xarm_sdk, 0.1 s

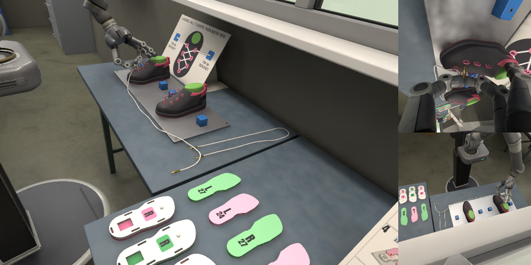R 565 86 102, 33 -49 -81, 93 3 36, 0, tips 0 -14 158, 30 96 176, 0 8 160, -30 94 176. Base. Camera 50 -923 532, 56 59 -58, 76 -64 9
arm.set_servo_cartesian([565.2, 86.4, 102.1, 156.0, 27.8, 80.1])
arm.set_gripper_position(0)
arm.move_thumb(0.0, -13.6, 158.0)
arm.move_index(30.3, 95.8, 176.0)
arm.move_middle(0.0, 8.0, 160.4)
arm.move_ring(-30.3, 94.5, 176.3)
base.move(0.0, 0.0, 0.0)

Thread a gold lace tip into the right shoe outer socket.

arm.set_servo_cartesian([565.9, 88.3, 100.1, 155.3, 28.2, 80.7])
arm.move_thumb(0.0, -10.4, 156.6)
arm.move_index(30.3, 96.9, 175.0)
arm.move_middle(0.0, 2.2, 157.3)
arm.move_ring(-30.3, 96.2, 175.7)
base.move(0.1, 0.0, 0.0)
